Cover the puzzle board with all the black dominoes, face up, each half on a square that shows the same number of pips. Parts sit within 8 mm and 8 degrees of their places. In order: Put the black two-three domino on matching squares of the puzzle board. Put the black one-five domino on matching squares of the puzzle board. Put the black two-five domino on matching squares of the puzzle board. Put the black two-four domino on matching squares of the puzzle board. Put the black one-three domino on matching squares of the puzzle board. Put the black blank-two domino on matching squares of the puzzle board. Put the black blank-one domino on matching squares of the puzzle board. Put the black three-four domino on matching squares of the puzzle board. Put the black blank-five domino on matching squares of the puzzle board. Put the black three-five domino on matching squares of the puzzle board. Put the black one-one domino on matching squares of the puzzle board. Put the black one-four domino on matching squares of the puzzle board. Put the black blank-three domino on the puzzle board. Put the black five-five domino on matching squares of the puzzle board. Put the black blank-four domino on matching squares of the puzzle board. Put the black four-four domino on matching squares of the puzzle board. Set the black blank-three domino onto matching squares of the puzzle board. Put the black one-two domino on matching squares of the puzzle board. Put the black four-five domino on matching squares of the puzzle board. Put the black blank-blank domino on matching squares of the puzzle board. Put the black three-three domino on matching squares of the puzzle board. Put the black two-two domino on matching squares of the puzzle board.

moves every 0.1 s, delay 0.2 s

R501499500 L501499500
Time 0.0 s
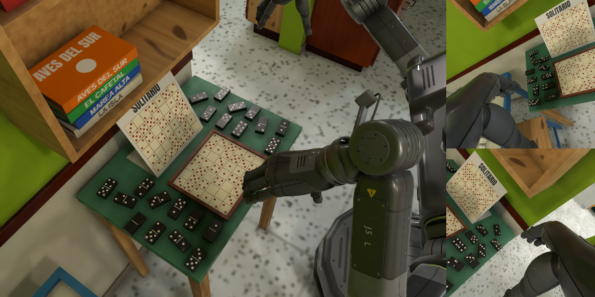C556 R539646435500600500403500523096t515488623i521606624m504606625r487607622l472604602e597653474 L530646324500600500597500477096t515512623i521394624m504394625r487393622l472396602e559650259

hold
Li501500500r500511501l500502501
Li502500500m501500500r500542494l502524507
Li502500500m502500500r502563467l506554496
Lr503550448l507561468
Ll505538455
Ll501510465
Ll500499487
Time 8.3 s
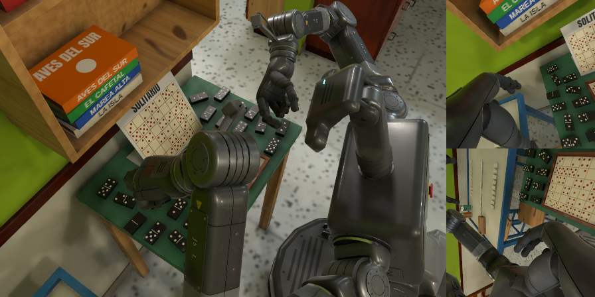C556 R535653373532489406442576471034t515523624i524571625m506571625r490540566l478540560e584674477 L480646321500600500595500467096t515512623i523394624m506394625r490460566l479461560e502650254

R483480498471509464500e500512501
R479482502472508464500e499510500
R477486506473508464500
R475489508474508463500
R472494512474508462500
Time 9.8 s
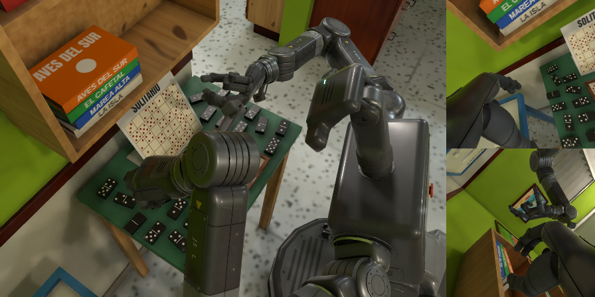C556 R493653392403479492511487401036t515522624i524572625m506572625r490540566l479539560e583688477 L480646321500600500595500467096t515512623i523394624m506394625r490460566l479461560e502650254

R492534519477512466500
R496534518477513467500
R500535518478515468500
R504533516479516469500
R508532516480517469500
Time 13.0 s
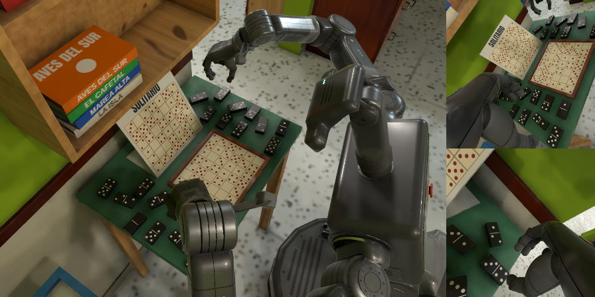C556 R499704452500600500405500533039t515520624i524574625m507574625r490540566l479539560e587686478 L491672322499600499531500405067t515494624i524413625m506412625r490460566l479461560e508667237

L483539525501540500500
L477538528501540500500
L471538533500540501500e469517551
L465538537500540501500e470512561
L462536538500538501500e474508568
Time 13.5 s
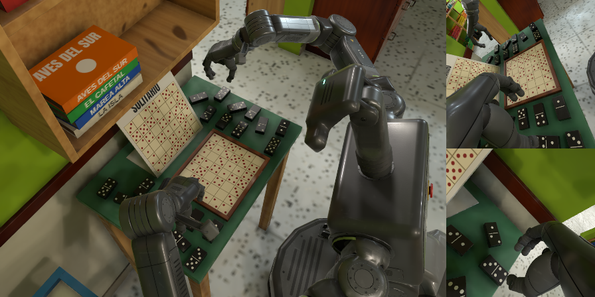C556 R499704452500600500406500533039t515520624i524574625m507574625r490540566l479539560e587686478 L483692334501600500462500408067t515494624i524413625m506412625r490460566l479461560e497679248

L461534538500535501500e479507573
L466526532500528501500e486503567
L476517522500519501500e493499551
L486507511500511501500
L495501503
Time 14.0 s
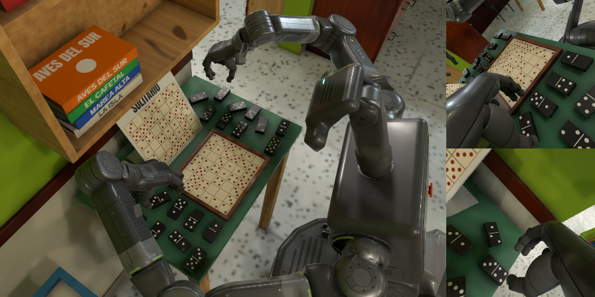C556 R499705452500600500406500533039t515520624i524574625m507574625r490540566l479539560e587686478 L464709353501600500417501444067t515494624i524413625m506412625r490460566l479461560e485684281

hold
hold
hold
hold
hold
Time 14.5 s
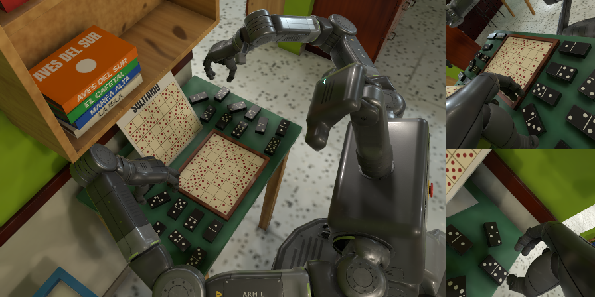C556 R499704452500600500406500533039t515520624i524574625m507574625r490540566l479539560e588686478 L462711355501600500414500450067t515494624i524413625m506412625r490460566l479461560e485683289

L501497498
R500497498 L500497498
hold
hold
hold
R501498499 L499503499501501501500
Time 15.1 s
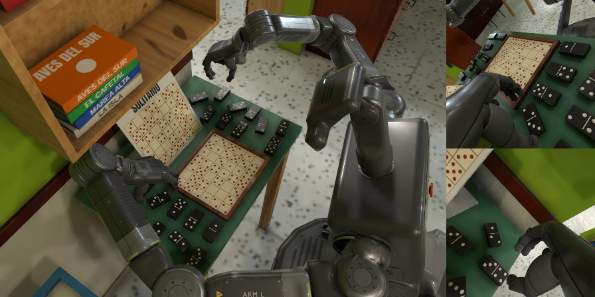C556 R499704452500600500406500533039t515520624i524574625m507574625r490540566l479539560e587686478 L462710354500600500414500450067t515494624i524413625m506412625r490460566l479461560e485682288

L497507499
L498509498
L500509499
L501509499
L501509499
L500506499
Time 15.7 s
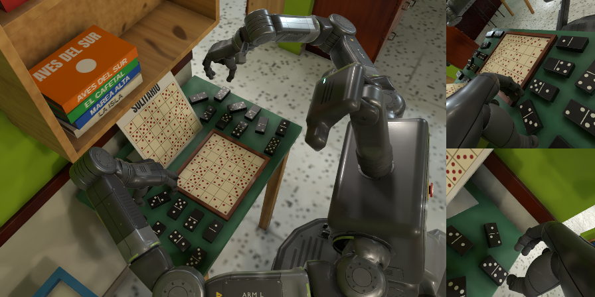C556 R499704452500600500405500533039t515520624i524574625m507574625r490540566l479539560e587686478 L461713354500600500413500450067t515494624i524413625m506412625r490460566l479461560e485684288

L500503499
L501501499
R501499499
hold
Lm501499500
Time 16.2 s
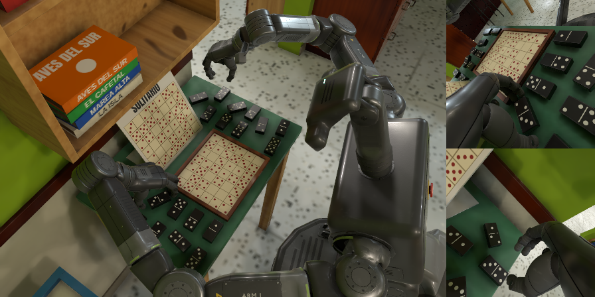C556 R499704452500600500405500533039t515520624i524574625m507574625r490540566l479539560e587686478 L461717354500600500413500450067t515494624i524413625m506413625r490460566l479461560e485686288

hold
hold
Lm500499500
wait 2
Lt500495500i500505500m500505500
hold
Lt500495500i500505500m500505500
Lt500495500i500505500m500505500
L501499499i500505500m500505500
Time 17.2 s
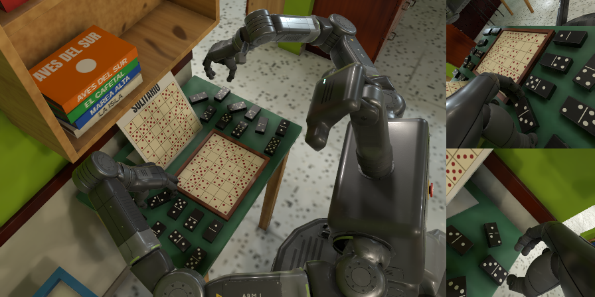C556 R500704452500600500406500533039t515520624i524574625m507574625r490540566l479539560e587686478 L461717354500600500413500450059t515490624i524417625m507417625r490460566l479461560e485686288

Lt500496500i500505500m500505500
Li500501500m500501500r500500499l500500499
Lt500490499i500503499m500503499r500500498l500500498
Lt501485498i499505499m499505498r500500497l501500497
Lt501485498i499506499m499506498r500500497
L501495499t501485499i499508500m500508499r500500497l501499497
L501486499r500500497
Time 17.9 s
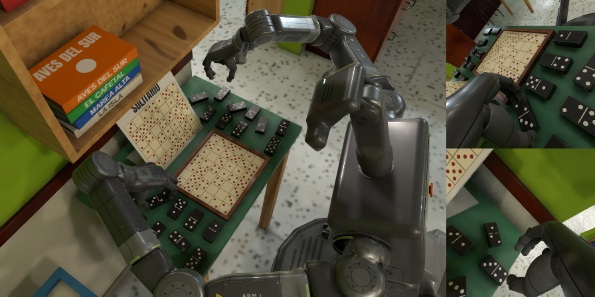C556 R500704452500600500406500533039t515520624i524574625m507574625r490540566l479539560e587686478 L461717354500600500413500450052t515487624i523420625m506420625r490460564l479461558e485686288

L504479501500497500500r500500497l500500498
L508478504500493500500t500485498i500508499r500500497l500500498
L516482509500484500500e500495488
L525487516501473500500r500499497l500499498e502500476
L533492523501463500500e503503471
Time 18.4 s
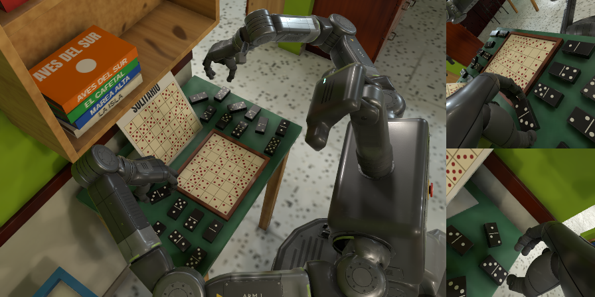C556 R500704452500600500405500533039t515520624i524574625m507574625r490540566l479539560e587686478 L463710356500600500417500445051t515487625i524421626m507421625r490460560l479460554e485684288

L538495528501457499500e504502473
L538498531501454499500t502485498r500499499l500499498e504497480
L536499532502454499500e502491489
L533499532502456500500
L530500533502458500500r499499499
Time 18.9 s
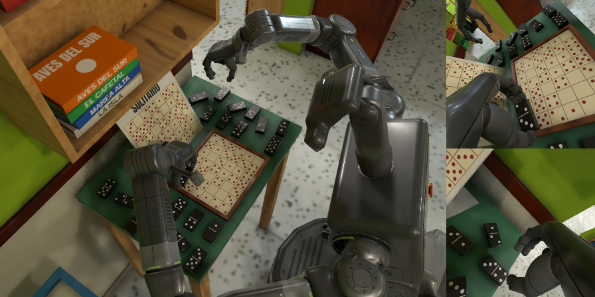C556 R500704452500600500406500533039t515520624i524574625m507574625r490540566l479539560e587686478 L479707369500600500471500404051t515487625i524421625m507421625r490459557l478459552e486683276

L528499534502458500500e497486530
L527500535502457500500e496491546
L526500537502456500500
L523502538501457501500
L519501536501460501500e511476567
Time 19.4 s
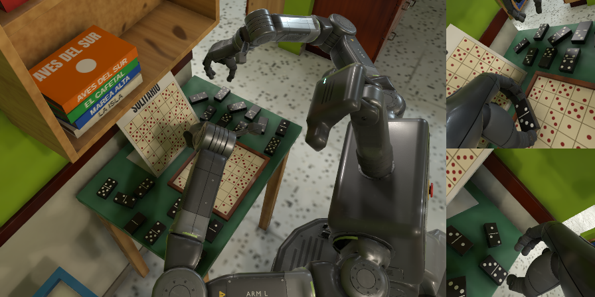C556 R500704451500600500406500533039t515520624i524574625m507574625r490540566l479539560e587686478 L493708387499600502544502410051t516487625i524421625m507421625r490458556l478458551e485675286

L514501526501470501500e513481553
L509500516500480501500e510489535
L504501506500490500500e505498517
L501500502
hold
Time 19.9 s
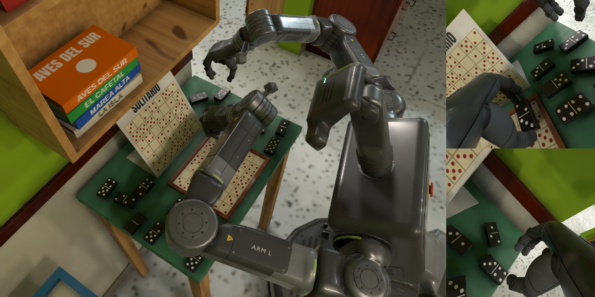C556 R500704452500600500406500533039t515520624i524574625m507574625r490540566l479539560e587686478 L501709401497600501584503445051t516487625i524421625m507421625r490458556l478458551e488667313

hold
hold
L499504500500501500500
L497508501500501499500
L498510500
L499508500
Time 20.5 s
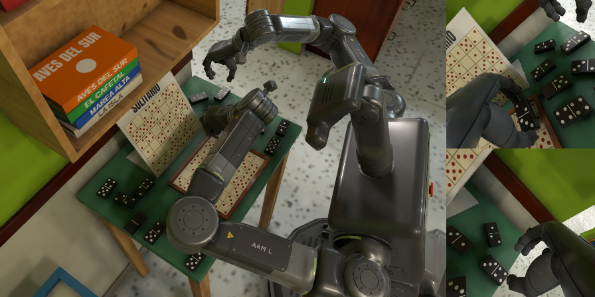C556 R500704452500600500405500533039t515520624i524574625m507574625r490540566l479539560e587686478 L500710401497600502584503446051t516487625i524421625m507421625r490458556l478458551e489667315

L501506499
L500504499
L500502500
L500501502
hold
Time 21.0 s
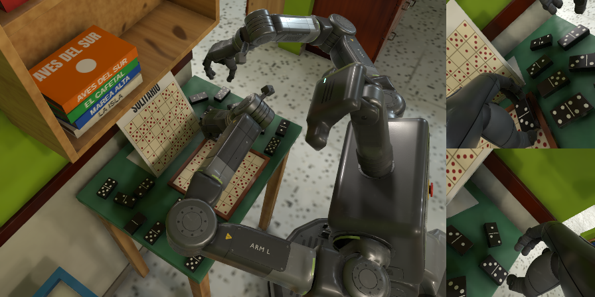C556 R500704452500600500406500533039t515520624i524574625m507574625r490540566l479539560e587686478 L500714402498600501584502446051t516487625i524421625m507421625r490458556l478458551e488670315

L500500500
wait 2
Lt500488499i499505500m500505499r500499500
L501499500t500496500i500502500m500502500
Lt500501500i500499500m500499500r500501500
Lt500501500i500499500m500499500r500501500
L501499499t500501500i500498500m500498500
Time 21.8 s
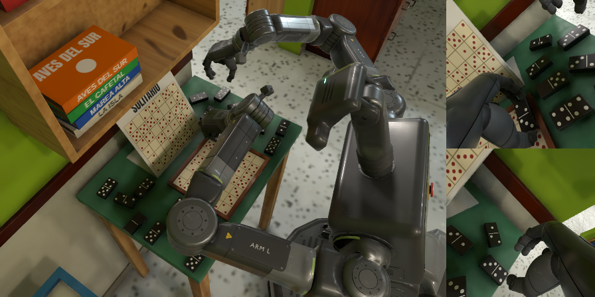C556 R500704452500600500406500533039t515520624i524574625m507574625r490540566l479539560e587686478 L499715403498600501584502446053t515488625i524421626m507421625r490457556l478458551e489670315

Lt500502500i500497500m500497500
Lt500505500i500494500m500493500r500500501l500501501
Lt500503500m500493500r500502503
Lm500494500r500501506l500501504
Lm500498500
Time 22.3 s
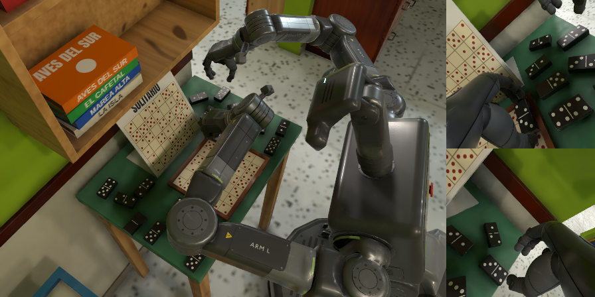C556 R500704452500600500406500533039t515520624i524574625m507574625r490540566l479539560e587686478 L500715403498600502584502446062t515493625i524415626m507416625r490458557l478459551e489670316

Lm500501500r500500503l501501506
L500498499r500500502
L500497499r500500502l501501504
L500491499r500500502
L500486498r500500502
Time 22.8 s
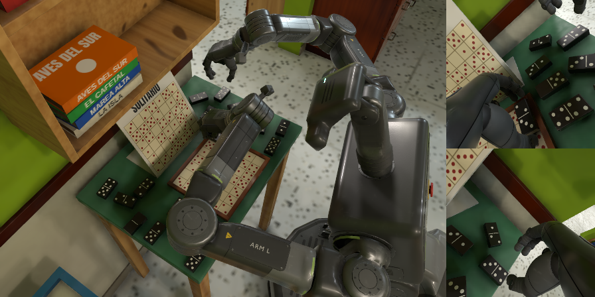C556 R500704452500600500405500533039t515520624i524574625m507574625r490540566l479539560e587686478 L499715403498600501584502446065t515493625i524414626m507413625r490460563l479461558e489670316

L498483494r500500502
L495485487
L489488475e494495474
L483492463499499500500e492497463
L477495454499499499500e492501452
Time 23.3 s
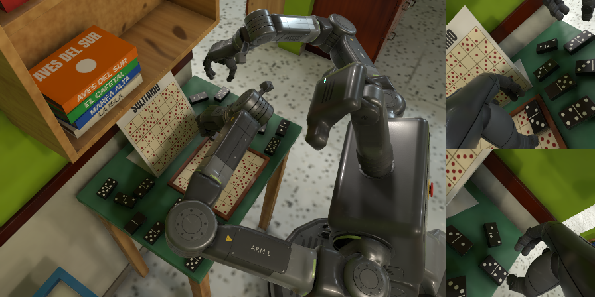C556 R500704452500600500405500533039t515520624i524574625m507574625r490540566l479539560e587686478 L498708400498600502584502446065t515493625i524414626m507413625r490460566l479461560e488668313

L475498450e494506447
L475499448500499499500e497509443
L475500447e502508443
L475501448499499500500
L476503449
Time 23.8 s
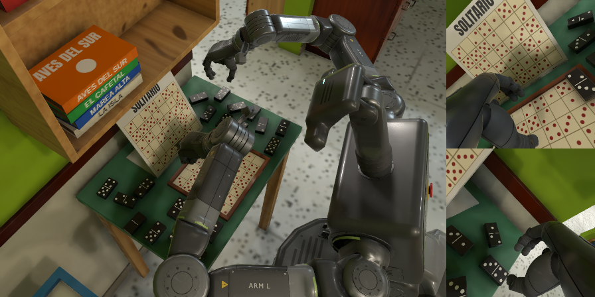C556 R499704451500600500405500533039t515520624i524574625m507574625r490540566l479539560e587686478 L486707376499600501585501447065t515493625i524414626m507413625r490460566l479461560e485669289

L477506452499499499500
L480506459
L485506469
L491504480
L496502491
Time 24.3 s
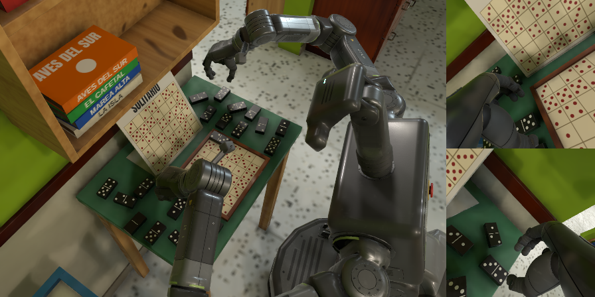C556 R499704451500600500406500533039t515520624i524574625m507574625r490540566l479539560e587686478 L475710352500600500585500448065t515493625i524414626m507413625r490460566l479461560e491674262

hold
L500499499500499500500
hold
hold
L502500499t500495500i500505500m500506500
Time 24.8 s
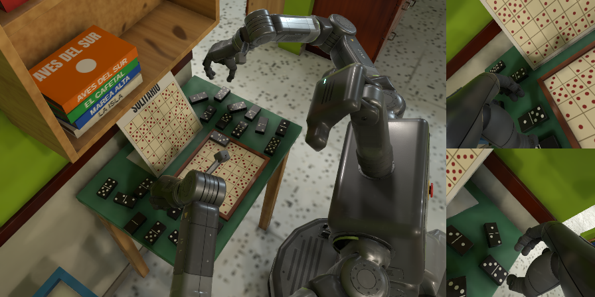C556 R499704452500600500406500533039t515520624i524574625m507574625r490540566l479539560e587686478 L473711349500600500586500449065t515493625i524414626m507413625r490460566l479461560e493676257

L503501499500499500500t500489500i500511500m500511500
Lt500489500i500511500m500512500
L501501499t500490500i500505500m500505500
L501501499t500497500i500505500m500504500
L501501499t500497500i500503500
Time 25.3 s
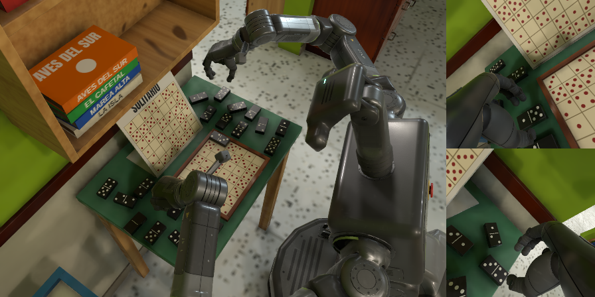C556 R499704451500600500405500533039t515520624i524574625m507574625r490540566l479539560e587686478 L473711348500600500586500449044t515483625i524424626m507425625r490460566l479461560e493676257

L501501500t500498499i500503499m500503499
L500501499t500499500i500501500m500501500
L501501499t500499500e500498500
L501501499
L501501500
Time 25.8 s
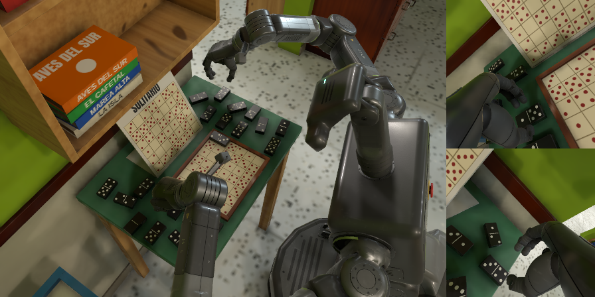C556 R499704451500600500405500533039t515520624i524574625m507574625r490540566l479539560e587686478 L473713348500600500586500449036t515479624i524428625m507428625r490460566l479461560e493677257

L500502499
L501504499
L501505499
L501505500
L500505500
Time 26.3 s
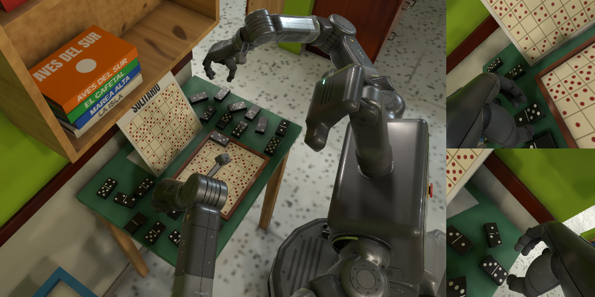C556 R500704451500600500405500533039t515520624i524574625m507574625r490540566l479539560e587686478 L474714348500600500586500449036t515478624i524428626m507428625r490460566l479461560e493676257

L500504499
L501502499
L501500499
hold
hold
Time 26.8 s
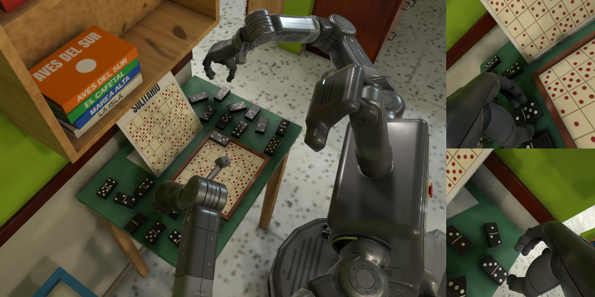C556 R499704451500600500405500533039t515520624i524574625m507574625r490540566l479539560e587686478 L474717348500600500586500449036t515478624i524428626m507428625r490460566l479461560e493678256

Lt500495500i500506500m500505500
hold
Lt500495500i500506500m500505500
Lt500496500i500506500m500505500
Lt500501500i500501500m500505500
Lt500497499i500503499m500501499
Lt500490498i499504499m500502499r500500499l500500499
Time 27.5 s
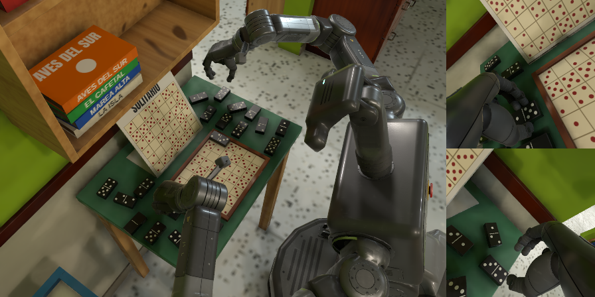C556 R499704451500600500406500533039t515520624i524574625m507574625r490540566l479539560e587686478 L474717348500600500586500449026t515474625i524434626m507433625r490460566l479461560e493678256

Lt501484496i499507498m499504498r500500497l501500497
L501494500t501484496m499506498
L501486500i499509498m499507498r500500497l501500497
L502480502t502485496r500500497l501500497
L503478507
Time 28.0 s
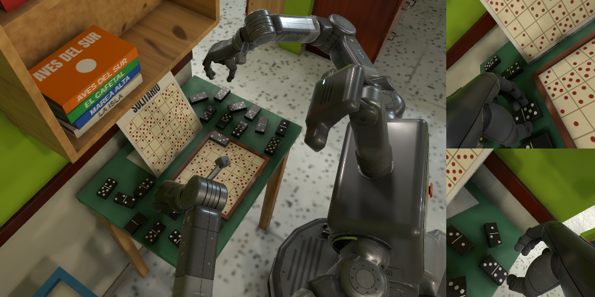C556 R499704451500600500406500533039t515520624i524574625m507574625r490540566l479539560e587686478 L474716348500600500586500449024t515473624i524435626m506434625r490460563l479461557e493678257

L508482518500500501500i499509497r500500497l500500498
L513486532500501501500e488489534
L518492543500501501500r500499497l500499498e487488545
L520496549501501501500e488490552
L522498553501501502500e490493557
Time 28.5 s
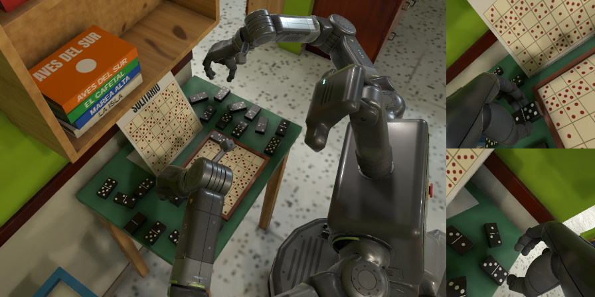C556 R499704451500600500406500533039t515520624i524574625m507574625r490540566l479539560e587686478 L476708356500600500586501449023t515473624i524435626m506434625r490460559l479461554e490673265

L522501553501501502500r500499498l500499499e494496558
L522501551e498496555
L520502547502501501500e502498551
L516503537501501501500r499498499l500499499
L510502525
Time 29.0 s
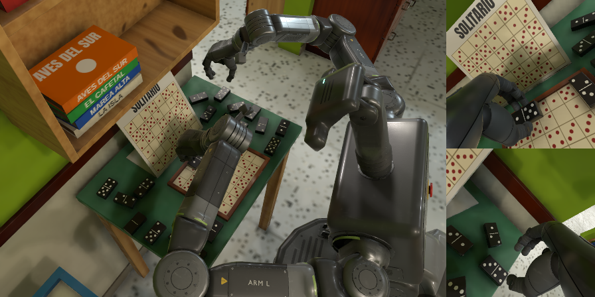C556 R499704452500600500406500533039t515520624i524574625m507574625r490540566l479539560e587686478 L486707383497600501585503448023t515473624i524435626m506434625r490459557l479459552e486668293

L506501513
hold
hold
L501499499501500500500
L501499499
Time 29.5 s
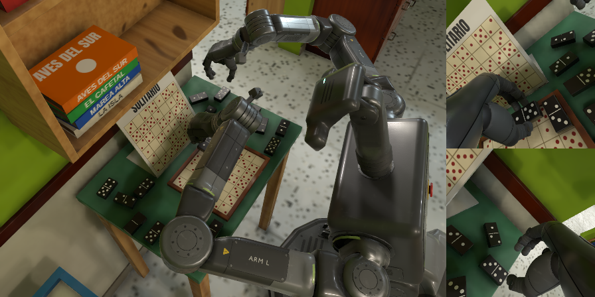C556 R500704452500600500406500533039t515520624i524574625m507574625r490540566l479539560e587686478 L491709395497600501585504447023t515473624i524435626m506434625r490457556l478458551e487668306

hold
L500503498501499500500
L501508498501498500500
L501511498500498500500
L501508499
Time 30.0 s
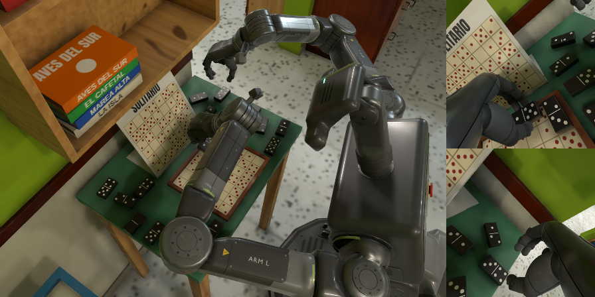C556 R500704452500600500405500533039t515520624i524574625m507574625r490540566l479539560e587686478 L491709395497600503585504447023t515473624i524435626m506434625r490457556l478458551e487669306

L501506500
L502504501
L501503501
L499501501
L499500500
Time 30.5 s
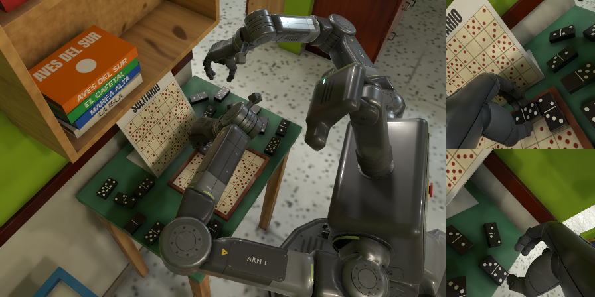C556 R500704452500600500406500533039t515520624i524574625m507574625r490540566l479539560e587686478 L491714395497600502586504449023t515473624i524435626m506434625r490457556l478458551e486671306

hold
hold
L500499499t501492499i499504499m500503499
Lt500501500i500501500m500501500
L500498500i500499500m500499500
L499497500t500501500i500498500m500498500
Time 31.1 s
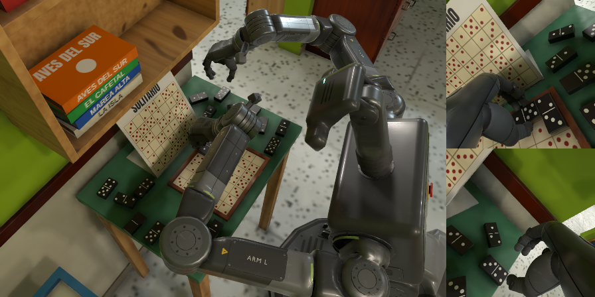C556 R500704452500600500406500533039t515520624i524574625m507574625r490540566l479539560e587686478 L491715396497600502586504449024t515474625i524435626m506434625r490457556l478458551e486672307

L500491500t500501500i500497500m500497500
L500486498t500502500i500497500m500497500
L498483492t500504500i500494500m500495500r500502504l500501503
L493485484t500503500r500501504e499492484
L486488470500501500500r500502507l501502506e497495468
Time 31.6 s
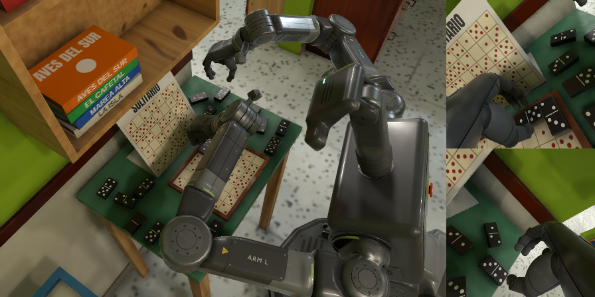C556 R500704452500600500406500533039t515520624i524574625m507574625r490540566l479539560e587686478 L491711396497600502586504449031t515477625i524432626m506431626r490457556l478458551e486671307

L480492457500501499500r500500504e496500454
L475496447500501499500r500500503l500500503e498506442
L472498441499502499500t501500500r500500502l500500502e502509436
L472498438499502499500r500500502e508510433
L472501438e513512436
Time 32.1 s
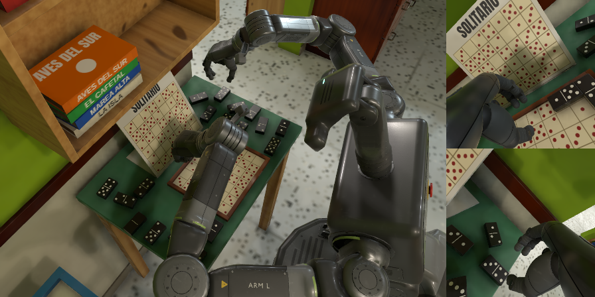C556 R499704451500600500405500533039t515520624i524574625m507574625r490540566l479539560e587686478 L481707377497600502585504448037t514479625i524427626m506428626r490459563l478460557e485669289

L471501439499501499500r500500501l501500501e519509437
L472503440499502499500r500501501
L474505444
L477507450499501499500r500501501
L484507464
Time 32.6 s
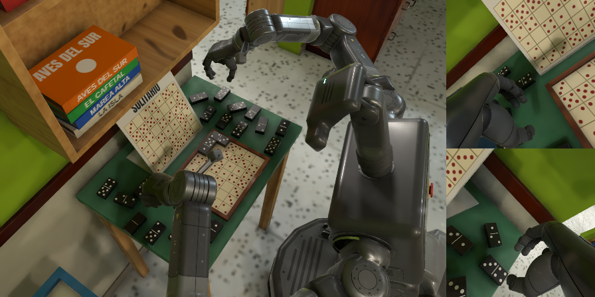C556 R500704451500600500406500533039t515520624i524574625m507574625r490540566l479539560e587686478 L467708346499600501583502445037t515479625i524427626m506428626r490459565l479461559e493674256

L489505477
L495502490
hold
hold
hold
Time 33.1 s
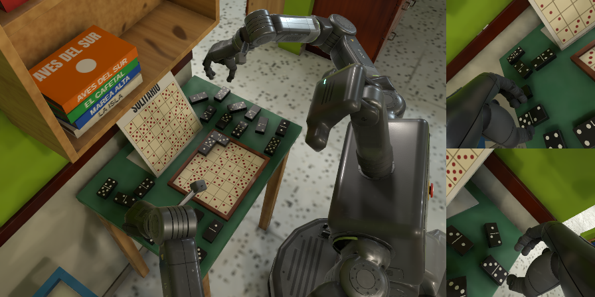C556 R499704451500600500406500533039t515520624i524574625m507574625r490540566l479539560e587686478 L461711332500600501583500444037t515479625i524427626m506428626r490460566l479461559e501678243

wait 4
L502503500500501500500
L502508500
L502511500
L501511500
L501508499
